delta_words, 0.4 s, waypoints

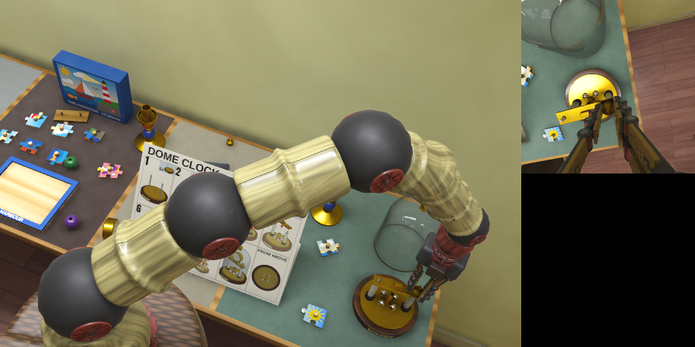R 464 1105 547, 0 100 0, 86 0 -51, 19. Base. Camera 1245, 7 79 61, 100 -9 0

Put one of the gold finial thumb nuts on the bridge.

R right 1 down 1 away 1 cw 29 open 15 B500500500
